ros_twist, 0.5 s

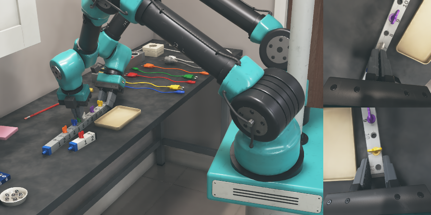R 638 -233 24, 5 63 -78, 100 -9 0, 25. L 656 -68 57, 3 -31 -95, -99 -12 0, 2. Camera -85 1251 714, 30 -87 -40, -95 -31 -3

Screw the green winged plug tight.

right_twist: {linear: {x: 0.000, y: 0.000, z: 0.000}, angular: {x: 0.00, y: 0.00, z: 0.00}}
right_gripper: {position: 0.000}
left_twist: {linear: {x: -0.005, y: 0.001, z: 0.001}, angular: {x: 0.01, y: 0.01, z: -0.96}}
left_gripper: {position: 0.017}
